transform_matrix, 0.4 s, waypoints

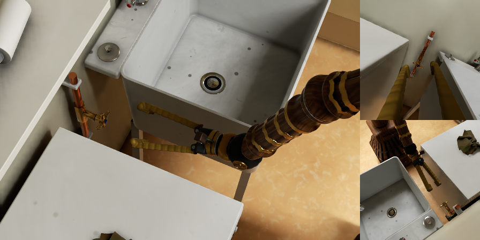R 1070 21 821, 96 0 -29, 16 -85 51, 80. Camera 691 727 2328, 17 -45 -88, -92 -40 3
matrix: 0.249 0.157 0.956 1.070 0.531 -0.848 0.001 0.021 0.810 0.507 -0.295 0.821; gripper: 0.080

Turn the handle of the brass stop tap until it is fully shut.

matrix: -0.001 -0.001 1.000 1.148 0.627 -0.779 0.000 0.020 0.779 0.627 0.001 0.759
